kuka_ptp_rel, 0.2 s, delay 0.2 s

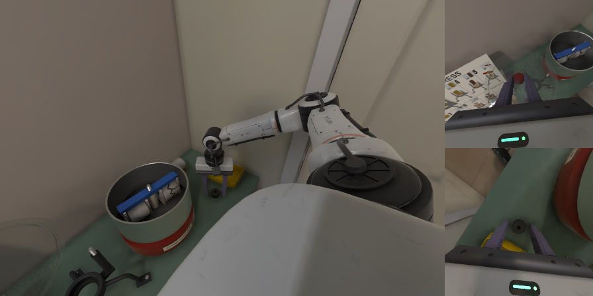R joints 62 78 -88 96 -98 66 -100, 387 -469 17, 0 0 -100, 87 49 0, 58. L joints 76 29 -57 124 -120 100 56, 471 46 317, 54 -26 -80, -43 -90 0, 28. Torso joints 394. Base. Camera 115 -74 597, 41 -68 -60, -86 -52 0

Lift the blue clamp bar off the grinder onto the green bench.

R: PTP_REL {A1 3.02, A2 2.48, A3 3.07, A4 2.76, A5 2.04, A6 5.63, A7 -0.21}
L: GRIP(0.0)
